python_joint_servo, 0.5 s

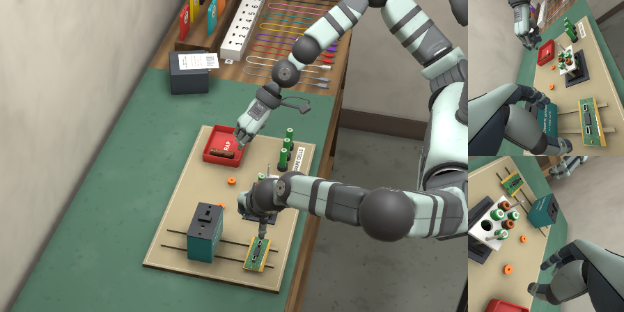R joints 131 25 39 105 15 -6 -81, 547 -75 987, 29 -11 -95, 37 93 1, 14, tips 12 21 104, 12 58 105, 5 36 62, -8 34 55. L joints 148 47 25 117 20 -19 -75, 466 194 999, 0 0 -100, -57 82 0, 60, tips 12 -3 105, 20 -75 105, 5 -76 105, -9 -34 55. Torso joints 722. Base. Camera 265 1357 2236, 16 -73 -66, -97 -23 2
right.servo_j([2.294, 0.441, 0.677, 1.835, 0.264, -0.096, -1.411])
right.gripper.move(0.014)
right.move_thumb(0.012, 0.021, 0.104)
right.move_index(0.012, 0.058, 0.105)
right.move_middle(0.005, 0.036, 0.062)
right.move_ring(-0.008, 0.034, 0.055)
left.servo_j([2.578, 0.822, 0.434, 2.045, 0.348, -0.333, -1.309])
left.gripper.move(0.060)
left.move_thumb(0.012, -0.003, 0.105)
left.move_index(0.020, -0.075, 0.105)
left.move_middle(0.005, -0.076, 0.105)
left.move_ring(-0.009, -0.034, 0.055)
torso.move(0.722)
base.move(0.000, 0.000, 0.000)

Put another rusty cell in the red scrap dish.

right.servo_j([2.341, 0.163, 0.841, 1.968, 0.573, 0.174, -0.697])
right.move_thumb(0.012, 0.021, 0.105)
left.servo_j([2.577, 0.820, 0.436, 2.043, 0.348, -0.333, -1.307])
left.move_middle(0.005, -0.075, 0.105)
